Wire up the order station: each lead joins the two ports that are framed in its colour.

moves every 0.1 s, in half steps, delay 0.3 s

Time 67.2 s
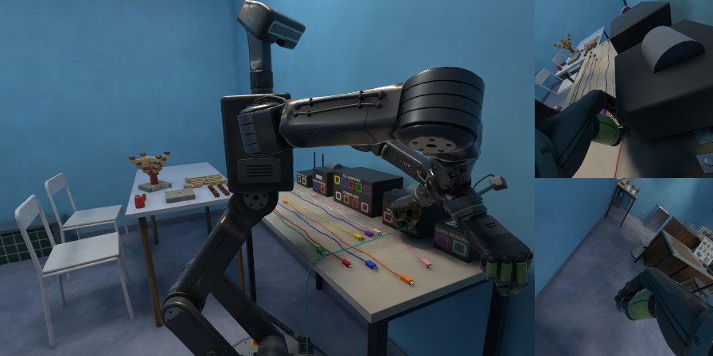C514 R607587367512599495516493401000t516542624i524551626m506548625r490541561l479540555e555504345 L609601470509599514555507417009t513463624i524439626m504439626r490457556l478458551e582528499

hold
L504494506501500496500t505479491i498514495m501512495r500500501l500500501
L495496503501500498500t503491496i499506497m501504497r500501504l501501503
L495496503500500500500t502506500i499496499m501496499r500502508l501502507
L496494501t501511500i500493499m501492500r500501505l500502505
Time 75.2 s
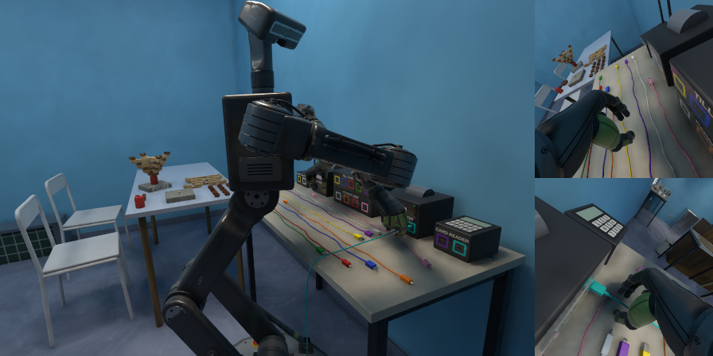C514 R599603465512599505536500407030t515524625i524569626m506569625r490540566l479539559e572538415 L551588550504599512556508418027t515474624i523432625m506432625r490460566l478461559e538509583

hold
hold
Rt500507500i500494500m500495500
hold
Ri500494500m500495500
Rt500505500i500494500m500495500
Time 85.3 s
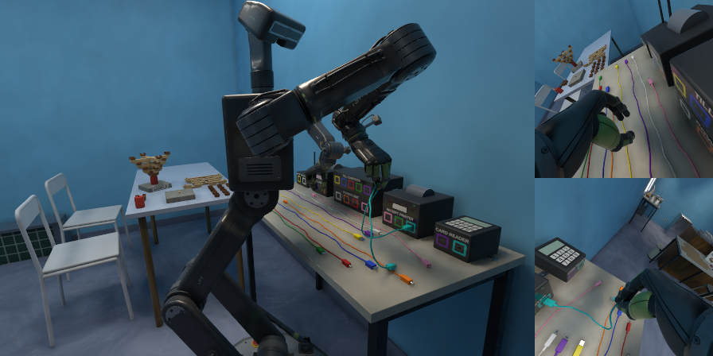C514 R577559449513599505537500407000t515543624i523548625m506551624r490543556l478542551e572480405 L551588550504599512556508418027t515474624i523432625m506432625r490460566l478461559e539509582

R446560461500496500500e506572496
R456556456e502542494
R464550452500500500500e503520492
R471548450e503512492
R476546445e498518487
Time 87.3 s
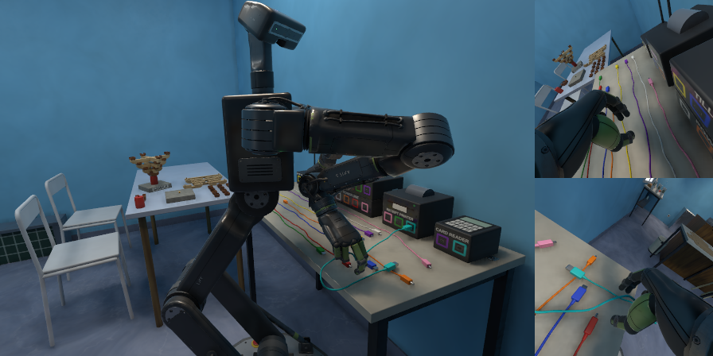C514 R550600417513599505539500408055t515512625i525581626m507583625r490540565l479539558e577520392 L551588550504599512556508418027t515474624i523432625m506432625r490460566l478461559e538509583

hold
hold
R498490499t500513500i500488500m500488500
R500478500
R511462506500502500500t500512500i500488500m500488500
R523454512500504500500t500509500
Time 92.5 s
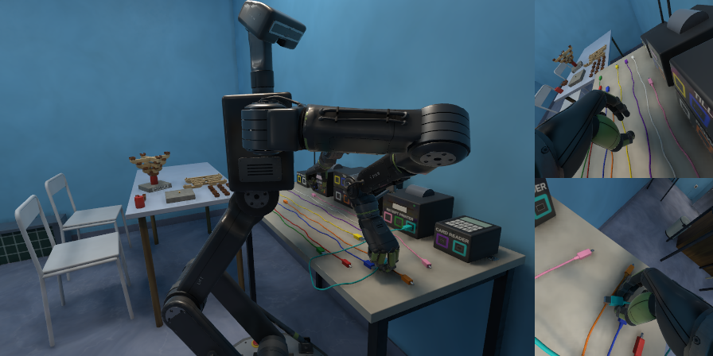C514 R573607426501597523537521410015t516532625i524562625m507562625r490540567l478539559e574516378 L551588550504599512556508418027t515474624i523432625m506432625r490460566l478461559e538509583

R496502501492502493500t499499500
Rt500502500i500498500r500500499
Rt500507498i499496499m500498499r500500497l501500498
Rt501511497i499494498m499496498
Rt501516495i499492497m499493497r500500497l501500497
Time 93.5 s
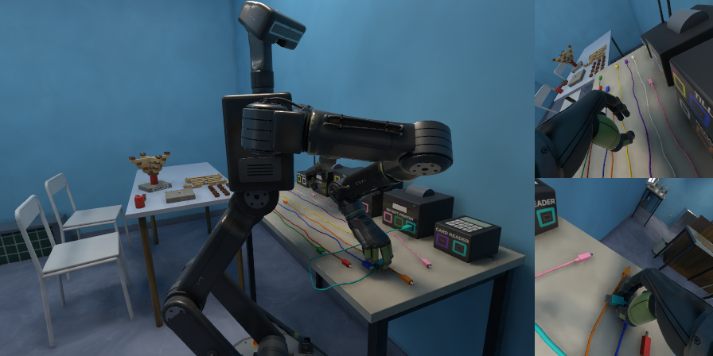C514 R572608427514599505538499407010t515535623i523561625m506560624r490540563l479539556e576523390 L551588550504599512556508418027t515474624i523432625m506432625r490460566l478461559e538509583

Rm500490496r500501497l500501498
hold
hold
Ri498487495r499501499l500501499
R498496499
R499488497
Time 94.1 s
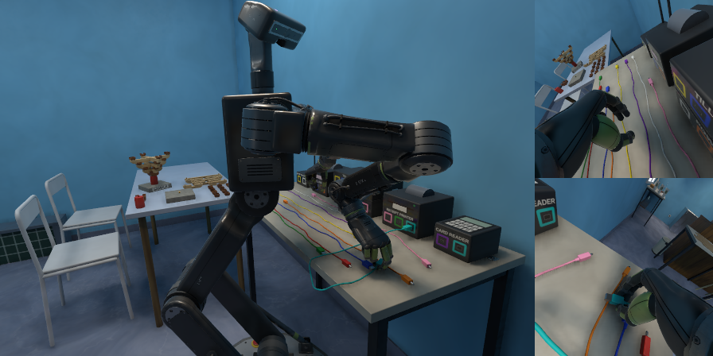C514 R572608427513599505538499407009t516536623i523561625m507560624r491541558l479540552e576523390 L551588550504599512556508418027t515474624i523432625m506432625r490460566l478461559e538509583

R501476498t502519493i499488496m499492497r500501499l500501499
R501466498t501515495i499490497m499494498
R506452494500502500500r500501499
R515434486498508499500m499493497r500501499
R529432478497514497500
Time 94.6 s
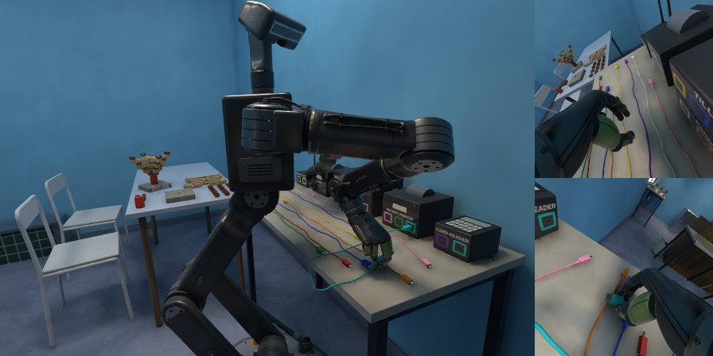C514 R572604428513599505538500407010t516536623i524561625m507559624r490542557l478541551e577522389 L551588550504599512556508418027t515474624i523432625m506432625r490460566l478461559e538509583

R543446468497518497500t501517494i498489497m500492497
R551470462495518496500t501516494i498490497m500493497e496450482
R553496463496518494500e497466495
R543514472497516495500e499494497
R525520481499512497500
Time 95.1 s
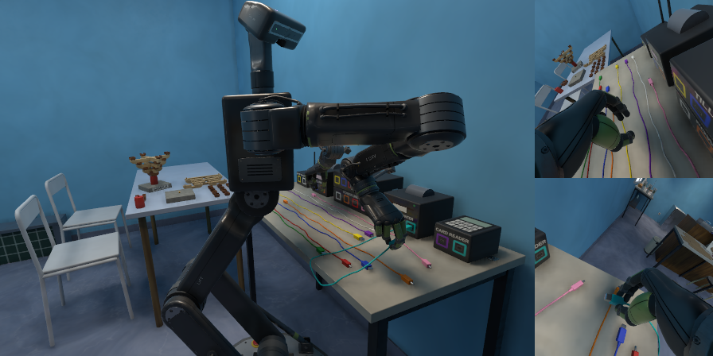C514 R580589422515599502527497404010t516535624i524561626m506559624r490543556l478542551e576511383 L551588550504599512556508418027t515474624i523432625m506432625r490460566l478461559e538509583

R510516489498508499500
R502506494
hold
hold
R515506507497498497500
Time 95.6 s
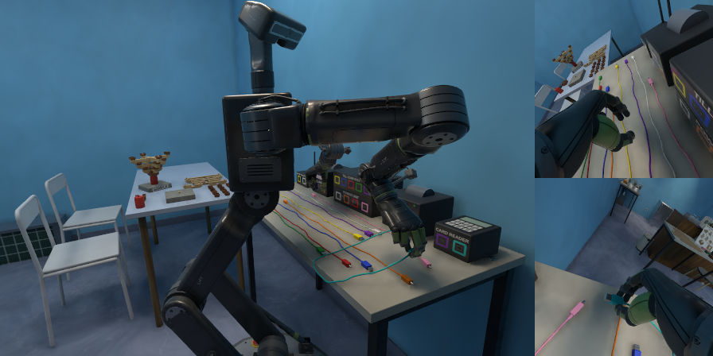C514 R589593416517598497516494401010t516535624i523561626m506559624r490543556l478542551e576508382 L551588550504599512556508418027t515474624i523432625m506432625r490460566l478461559e538509583

R537512517493498496500
R559518526491496495500
R572520531489496494500
R570518530489496494500t501518494i499489496m499492497
R561514527493496496500t502520493i498488496m499491496
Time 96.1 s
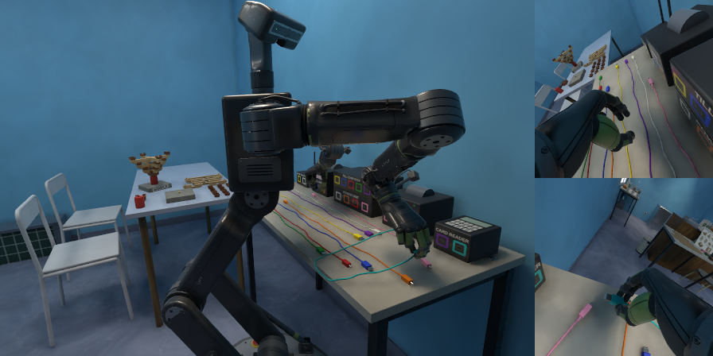C514 R594595419519598494517490402010t516535624i523561626m506559624r490543556l478542551e577509385 L551588550504599512556508418027t515474624i523432625m506432625r490460566l478461559e538509583

R548510520497498497500t502522491i498487495m499490495
R535506514t502524490i498486495
R527502509t502521492i498488496m500491496
R517502506t501516494i498490496m500493497
hold
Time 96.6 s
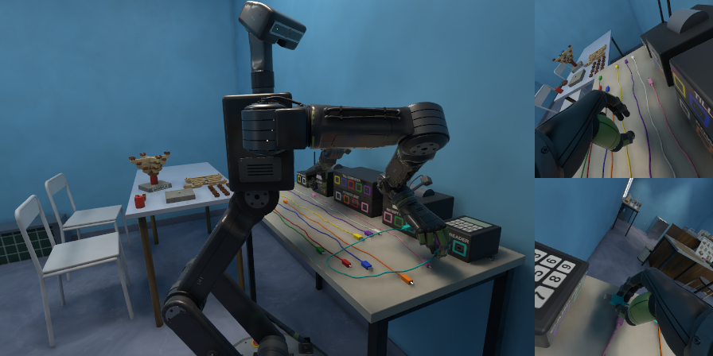C514 R612600426522597487519483403009t516535624i524560626m506559624r490543556l478542551e578515398 L551588550504599512556508418027t515474624i523432625m506432625r490460566l478461559e538509583

R500498500501500498500t501517494
Ri499490497
hold
R501498498
R510500501
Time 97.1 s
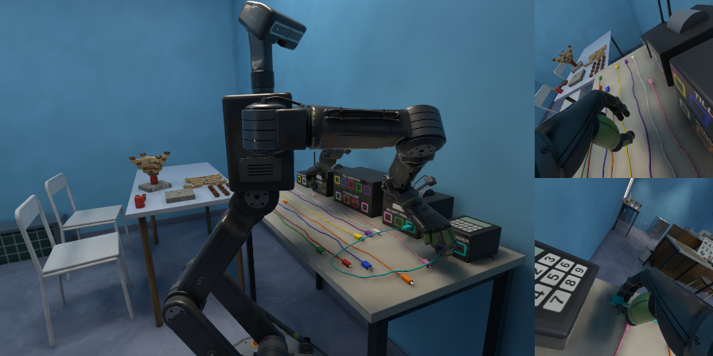C514 R615601427523597488519483403010t516535624i523561625m506559624r490543556l478542551e578516401 L551588550504599512556508418027t515474624i523432625m506432625r490460566l478461559e538509583

R518500504e499518504
R523500506e498520506
R523498506e499518510
R516498508e499516510
R511498506e498514506
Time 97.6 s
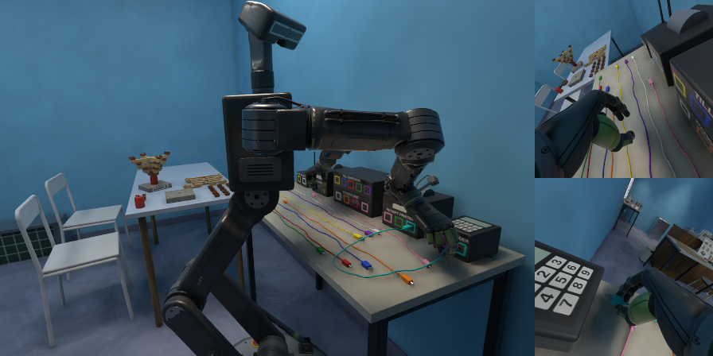C514 R618601428523597488519483403010t516535624i524560626m506559624r490543556l478542551e578517402 L551588550504599512556508418027t515474624i523432625m506432625r490460566l478461559e538509583

R505496504e498514499
R501494503e499512502
R501492503500500500500t502518494i498489497e499506502
R501492504t502521492i498488496m499491496
R503496503t502523491i497486495m499490496
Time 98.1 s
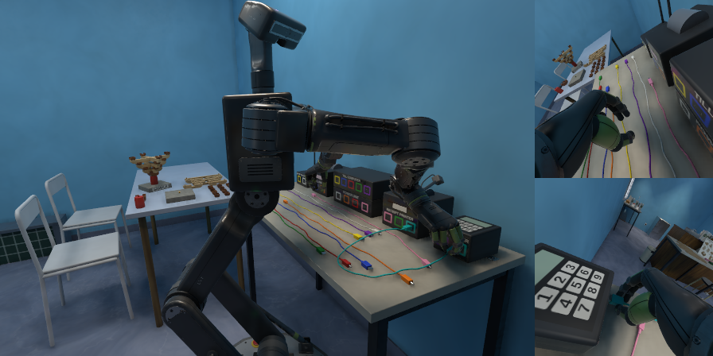C514 R622601430523597488519483403010t516535624i524561626m506559624r490543556l478542551e577521402 L551588550504599512556508418027t515474624i523432625m506432625r490460566l478461559e538509583

Rt502524490m500489495e498510499
R508498501
R510498501e497512501
Re498508499
hold
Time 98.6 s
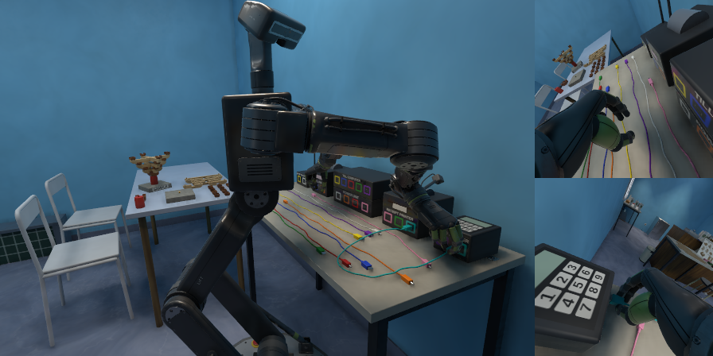C514 R622600430522597487518483403009t515536624i523561626m506558624r490543556l478542551e577523402 L551588550504599512556508418027t515474624i523432625m506432625r490460566l478461559e538509583

hold
hold
R497496497
R488498492500500500500
R480498489
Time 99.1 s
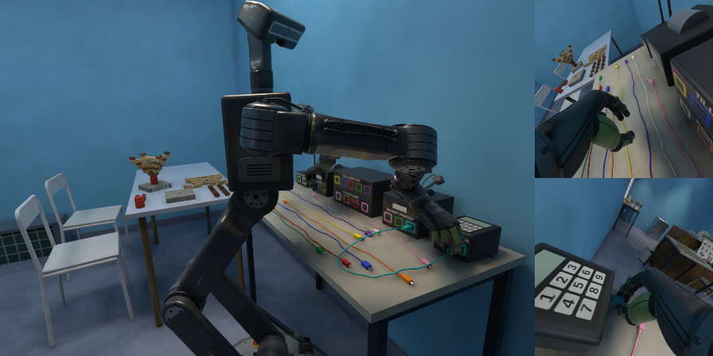C514 R622601430522597487518483403009t514536624i523561626m507558624r490543556l478542551e577525402 L550588550504599512556508418027t515474624i523432625m506432625r490460566l478461559e538509583

R474498489500500500500t502517494i498489496m499492497
R474496489m499493497
R477496488501500498500
R482498492
R487498494
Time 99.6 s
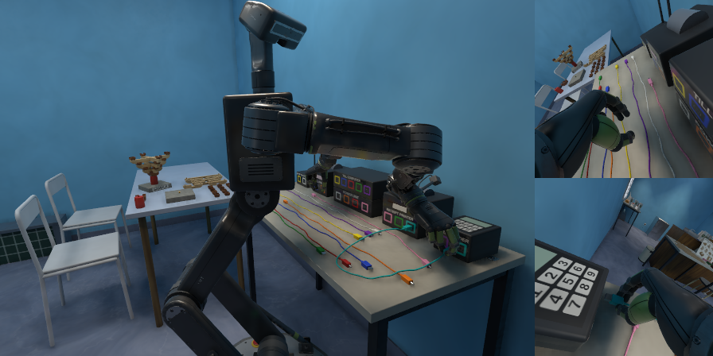C514 R618601429522597487519483403009t515535624i524561626m507558625r490543556l478542551e577525399 L551588550504599512556508418027t515474624i523432625m506432625r490460566l478461559e538509583

R493498496
hold
hold
R508500501502498501500
R520502505
R525502506
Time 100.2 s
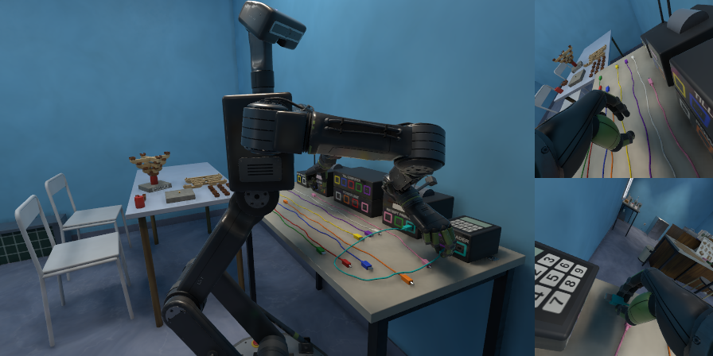C514 R615601427522597487518483403009t515535624i523561626m507558625r490543556l478542551e577524396 L551588550504599512556508418027t515474624i523432625m506432625r490460566l478461559e538509583

R523500508
R516498508
R513498506
R506496502
R499494502
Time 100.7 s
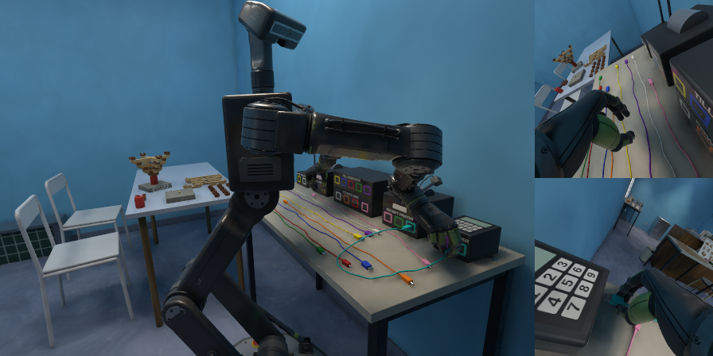C514 R620601428522597488519484403009t515535624i523561626m507558625r490543556l478542551e577525399 L551588550504599512556508418027t515474624i523432625m506432625r490460566l478461559e538509583

R499492504
hold
R502496501t502519493i499488496m499492497
R504498499t502521492i498487495m499491496
R506498500t503524491i498486495m499490496
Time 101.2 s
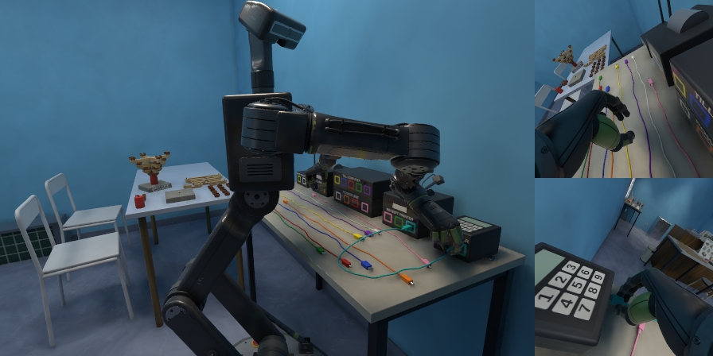C514 R622601430522597488519484403009t515535624i523561626m507558624r490543556l478542551e577525401 L551588550504599512556508418027t515474624i523432625m506432625r490460566l478461559e538509583

R508496503t503525490i497485495m499489495
R508496503
hold
hold
R497496497
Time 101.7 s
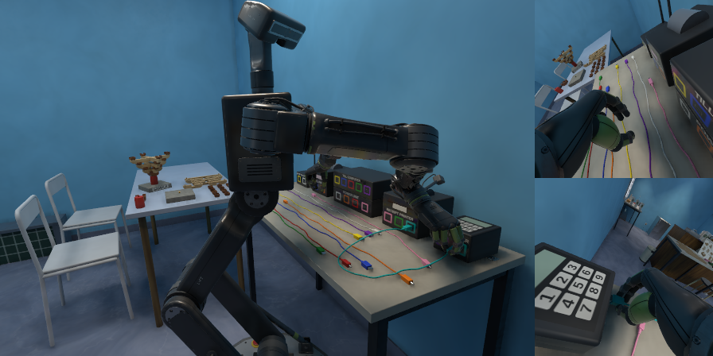C514 R622601430521597488519484403009t514536624i523560626m506559625r490543556l478542551e577525401 L550588550504599512556508418027t515474624i523432625m506432625r490460566l478461559e538509583

R489496494502500501500
R485498493
R484498492500500500500t502518494i499488496m501492497
R480498491
R479496489501500498500
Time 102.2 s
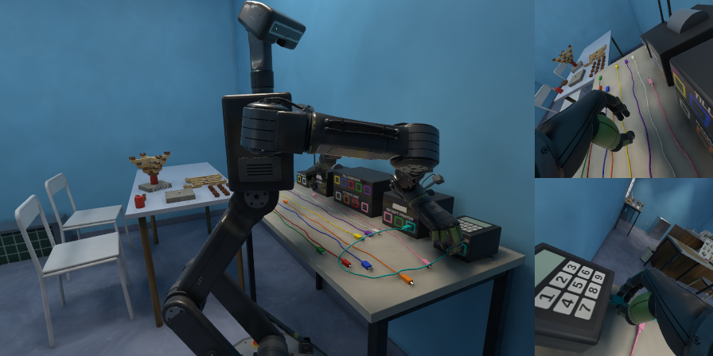C514 R622601430521597488519484403009t514536624i523561626m505558625r490543556l478542551e577524401 L551588550504599512556508418027t515474624i523432625m506432625r490460566l478461559e538509583

R479496489
R482498492
R485498493499500497500
R489498494
R495498496500500500500
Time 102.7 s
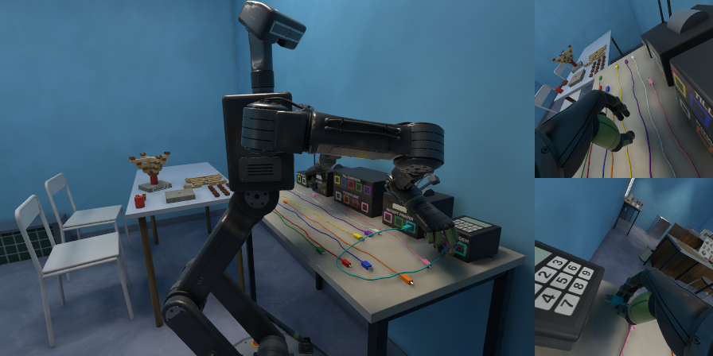C514 R617600428522597489519484403009t514535624i524560626m507558625r490543556l478542551e577524397 L551588550504599512556508418027t515474624i523432625m506432625r490460566l478461559e538509583

hold
hold
R508500503
R519502506
R525500508
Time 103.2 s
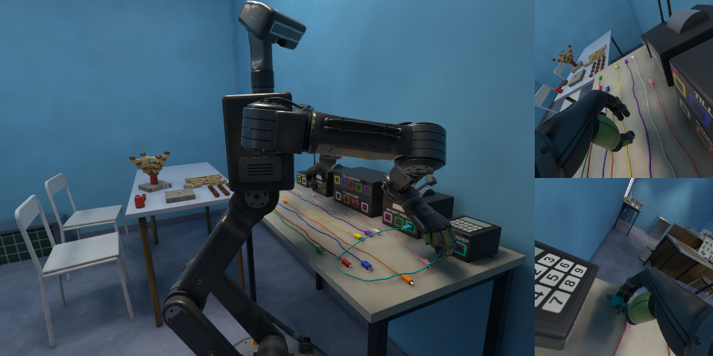C514 R615601427523597488519484403009t514535624i524560626m507558625r490543556l478542551e577524396 L551588550504599512556508418027t515474624i523432625m506432625r490460566l478461559e538509583

R523498508
R516498508
R511498506
R505496504
R501494503
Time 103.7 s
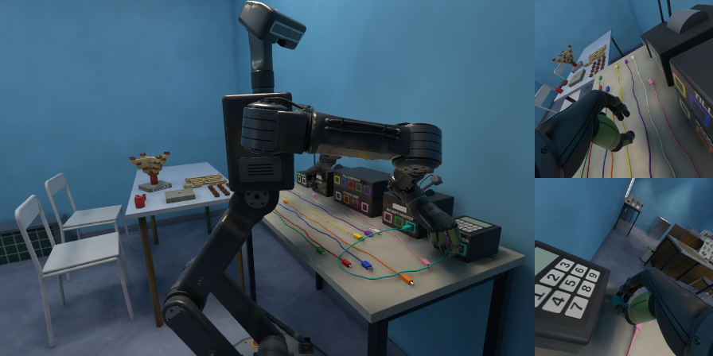C514 R621601429522597488519484403009t514535624i524560626m507558625r490543556l478542551e577524399 L551588550504599512556508418027t515474624i523432625m506432625r490460566l478461559e538509583

R499494502
R499494502
R501496503t503522492i498487495m499490495
R504496501t503524491i497486495m499489495
R508498503t503526489i497484494m499488494
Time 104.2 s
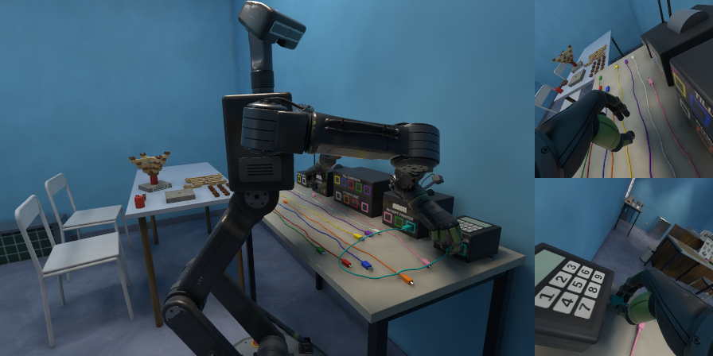C514 R622601430522597488519484403009t514535624i524560626m507558625r490543556l478542551e577524401 L551588550504599512556508418027t515474624i523432625m506432625r490460566l478461559e538509583

R509498503
R508496503499498497500
hold
hold
R511494506e499506504
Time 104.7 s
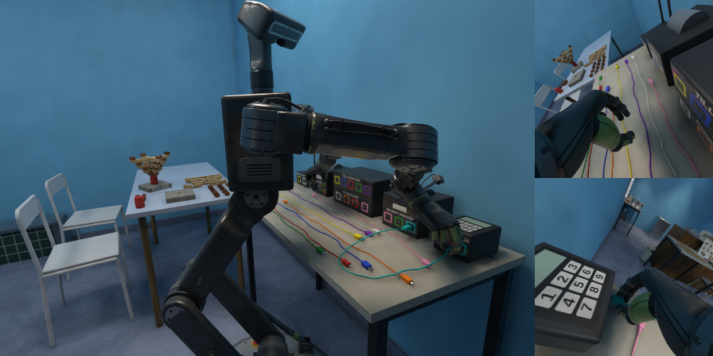C514 R622601430522597488519484403009t513535624i524560626m506558625r490543556l478542551e577525402 L550588550504599512556508418027t515474624i523432625m506432625r490460566l478461559e538509583

R514492509e498510506
R518490510e498510506
R521490513e497508508
R524490517e498510512
R526490517e498510512
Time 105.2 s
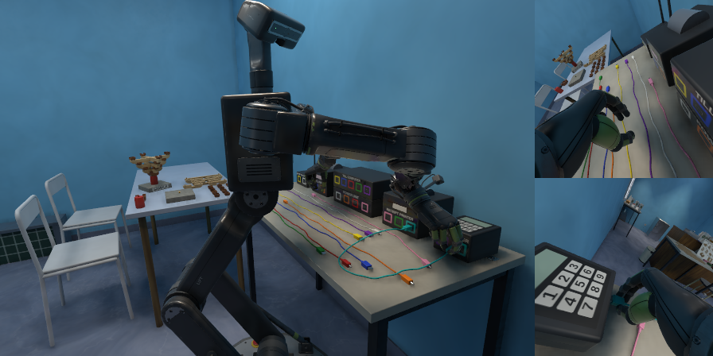C514 R622601430521597487519483403008t513536624i524560626m506558625r490543556l478542551e576526402 L550588550504599512556508418027t515474624i523432625m506432625r490460566l478461559e538509583

R526490515e498506506
R527490513e499502504
R530490512e500502506
R530490512e501496504
hold
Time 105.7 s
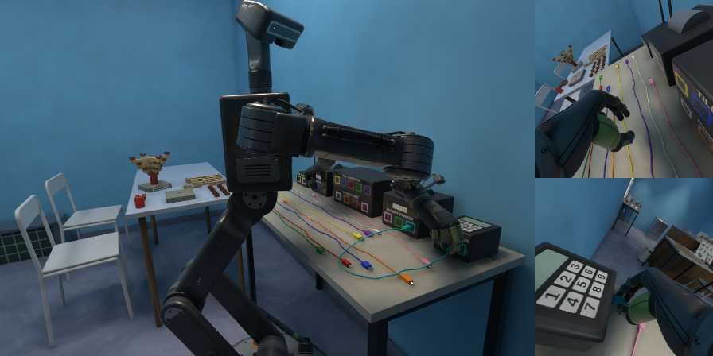C514 R622601431520597486518483403008t512537624i524561626m505560625r490543556l478542551e576530403 L550588549504599512556508418027t515474624i523432625m506432625r490460566l478461559e538509583

hold
hold
hold
R508492515
R497494508503498499500
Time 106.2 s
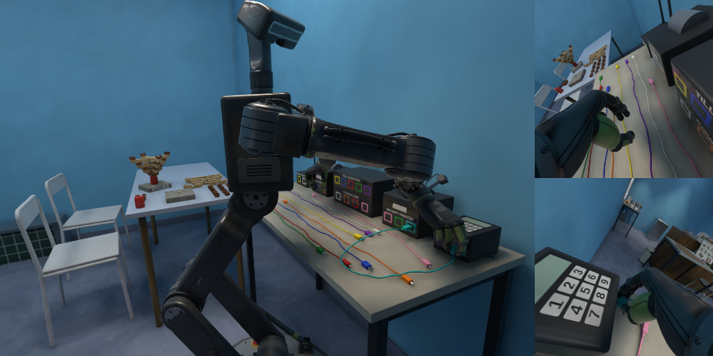C514 R625601430521597486518482403006t504542621i524559626m506566628r490543556l478542551e576530402 L550588550504599512556508418027t515474624i523432625m506432625r490460566l478461559e538509583

R486496497500500500500
R481496494
R478496490
R473498487503500499500t510515495i497490496m499486494
R471498486503498499500
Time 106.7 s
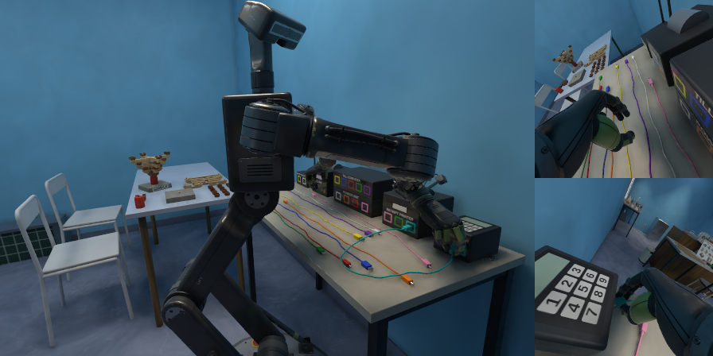C514 R624600430521597486519482403006t506540622i525558626m507563627r490543556l478542551e576530401 L551588550504599512556508418027t515474624i523432625m506432625r490460566l478461559e538509583

R472498488
R477498492
R483500494503500499500
R487500496
R491498497500500500500
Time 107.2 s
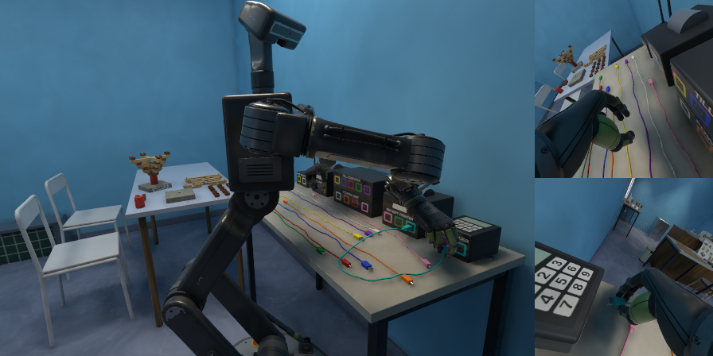C514 R617600427522597487519483403008t509537623i524559626m506561626r490543556l478542551e576530395 L550588550504599512556508418027t515474624i523432625m506432625r490460566l478461559e538509583

hold
hold
hold
R488498498
R477498499502502501500
R462498500506508502500e501492496
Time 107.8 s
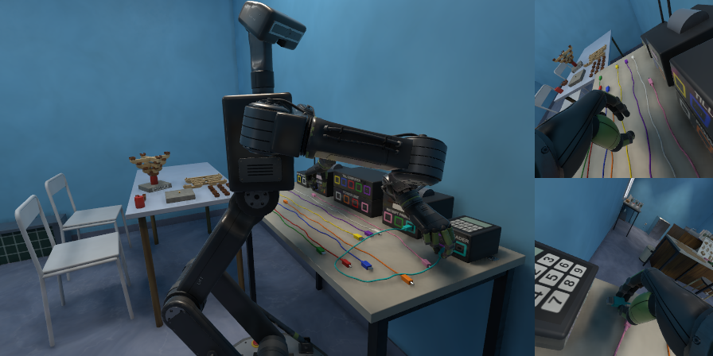C514 R615600427523597488519483403008t510536624i524559626m506561626r490543556l478542551e575530393 L551588550504599512556508418027t515474624i523432625m506432625r490460566l478461559e538509583

R450498504509514503500e506478502
R444498509511518506500t507519494i498488496e505480504
R443500512511518506500t507521492i497487495m499487494e504486508
R443500512511518506500t507524491i497486495m499486494e503488505
R444502510511518506500t507522492i497487495e503488505
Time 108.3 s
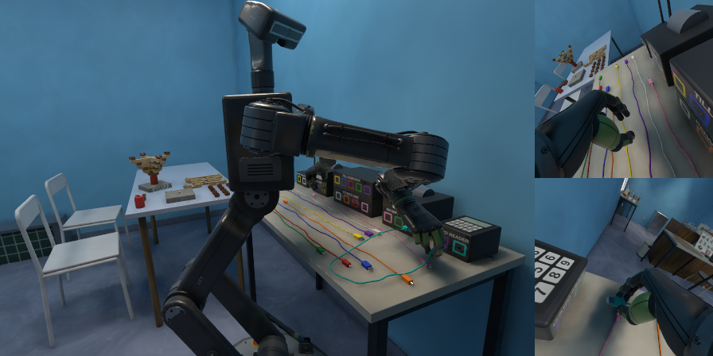C514 R607600428521597490514487402008t510536624i524559626m506561626r490543556l478542551e576528392 L551588550504599512556508418027t515474624i523432625m506432625r490460566l478461559e538509583

R448504510511518506500t507518494i497489496m500489495e503490505
R453508509509516505500e501500504
R468512506
R485516501502502501500
R496516499502500501500i498489496
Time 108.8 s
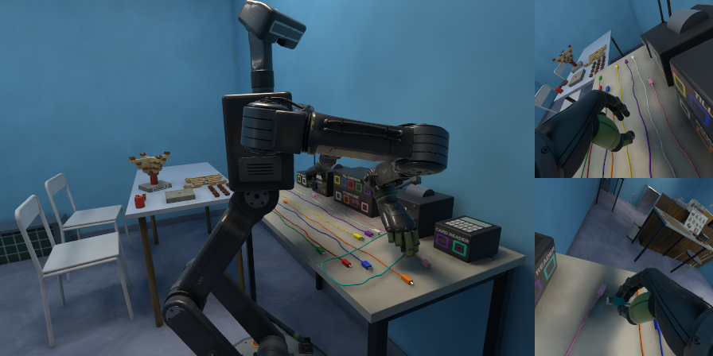C514 R592601432515599497497497400008t510536624i525558626m506560626r490543556l478542551e576524393 L551588550504599512556508418027t515474624i523432625m506432625r490460566l478461559e538509583

R498512499
R498508499
R498506499
hold
hold
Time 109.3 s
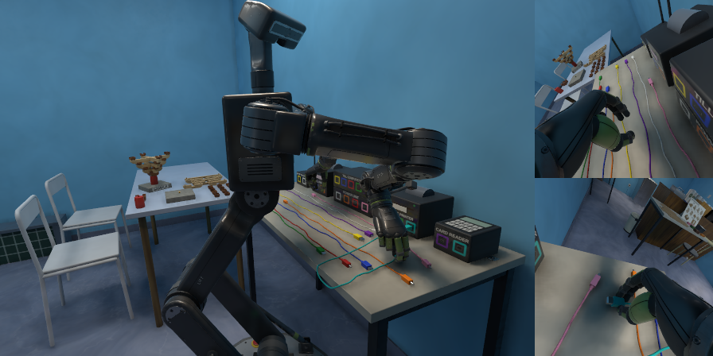C514 R588605433514599499493500400008t511536624i525559626m506560626r490543556l478542551e576527394 L551588550504599512556508418027t515474624i523432625m506432625r490460566l478461559e538509583

Rt505512496i498494498m500493497r500499502l500499501
Rt505501499i499501499m500501498r500498506l501498505
Rt504493500i499507499m500506499
Rt504492500i500507499m500506499l501498507
Rt502492501i499506500m500506501r500500502
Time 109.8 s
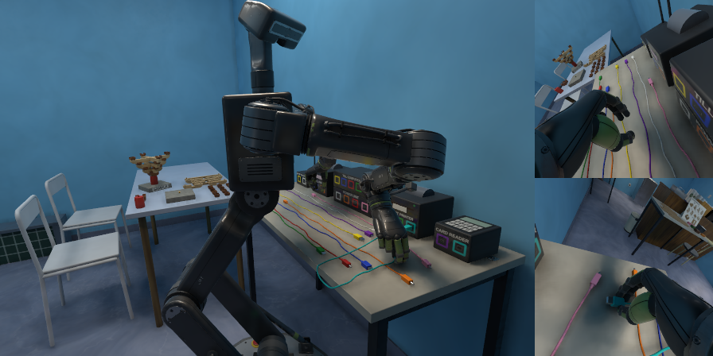C514 R588607433514599499493500400009t511535624i525559626m506560626r490542557l478541551e576527394 L551588550504599512556508418027t515474624i523432625m506432625r490460566l478461559e538509583

Rt501496500i499503500m500502500r500500502
Rt500499500i499500500r500500502
Ri500499500r500500502
Rr500500502
Rr500500502
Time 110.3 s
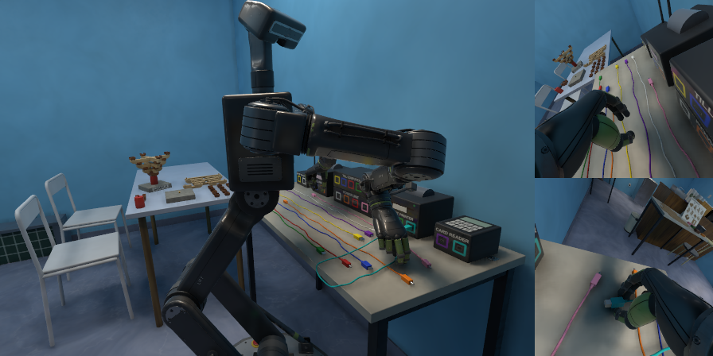C514 R588606433514599499493500400025t516527624i523567625m506567625r490541563l479539559e576527394 L551588550504599512556508418027t515474624i523432625m506432625r490460566l478461559e538509583

hold
hold
R497490497i500501500m500501500
R497480497
R498470499
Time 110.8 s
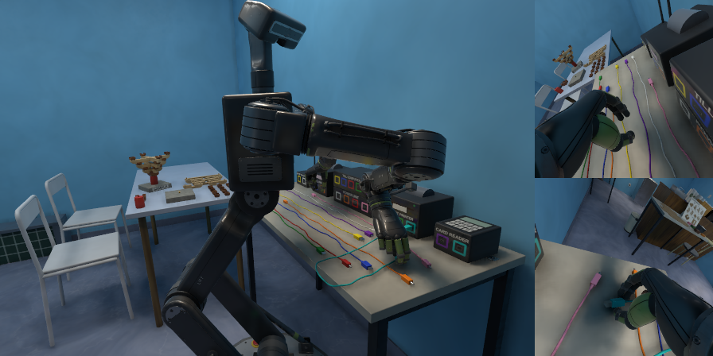C514 R588606433514599499493500400024t515527624i524566625m506566625r490540566l479539559e576527394 L551588550504599512556508418027t515474624i523432625m506432625r490460566l478461559e538509583

R496460499
R492440497e508446501
R484428497e508434501
R474452495e504450499
R468488494500502500500e503470505
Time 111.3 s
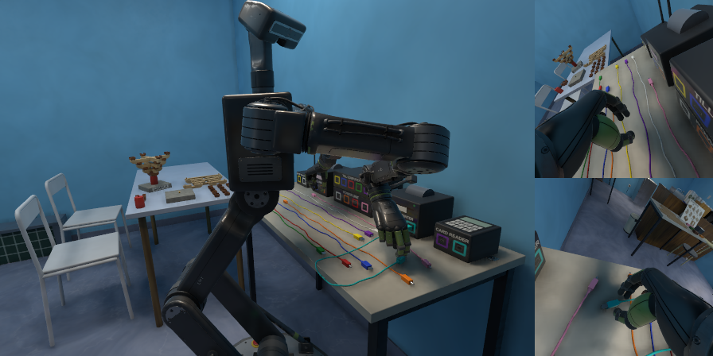C514 R587599433514599499494500400025t515527624i524567625m506567625r490540566l479539559e577524392 L551588550504599512556508418027t515474624i523432625m506432625r490460566l478461559e538509583

R474512495e501494509
R486520497e501508511
R492516497e500510506
hold
hold
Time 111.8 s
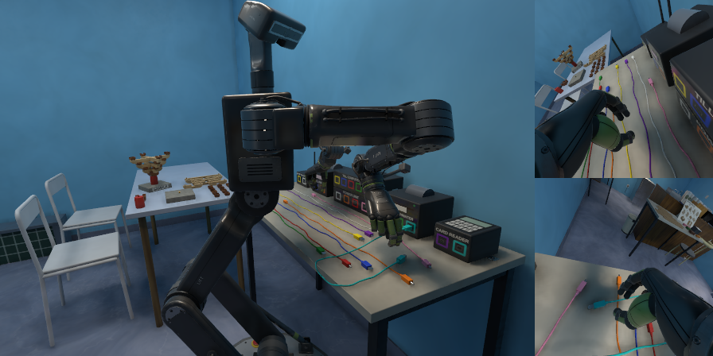C514 R582593432514599499493500400025t515527624i524567625m506567625r490540566l479539559e578513393 L551588550504599512556508418027t515474624i523432625m506432625r490460566l478461559e538509583

hold
R503502499500494500500
R505506497500484500500
R508510496500476500500
R511512498500470500500
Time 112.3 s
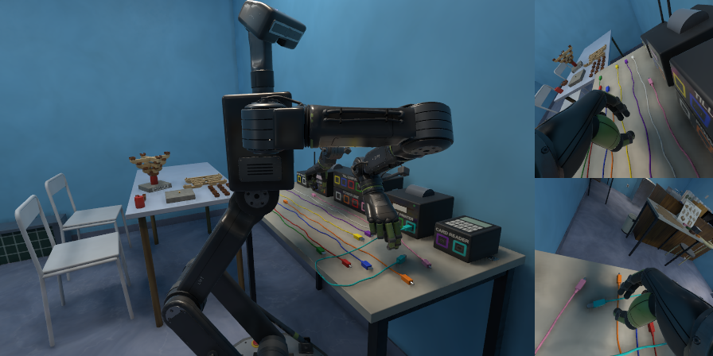C514 R581594432514599499493500400025t515527624i524567625m506567625r490540566l479539559e578514394 L551588550504599512556508418027t515474624i523432625m506432625r490460566l478461559e538509583

R511512498500466500500
R511512498500466500500
R512514496500468500500
R512514496501468498500
R510514497501470498500e498512489
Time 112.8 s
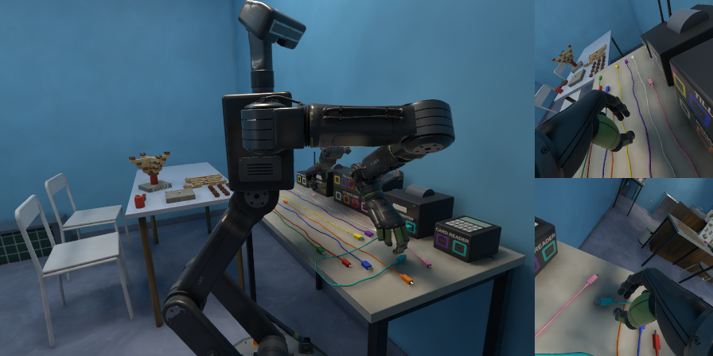C514 R585598432513599503519500402025t515527624i524567625m506567625r490540566l479539559e578513393 L551588550504599512556508418027t515474624i523432625m506432625r490460566l478461559e538509583

R507516498500476500500e496530482
R505522497500486500500e494540479
R501524498e494542487
R501518498e496528494
R499512497e497516501
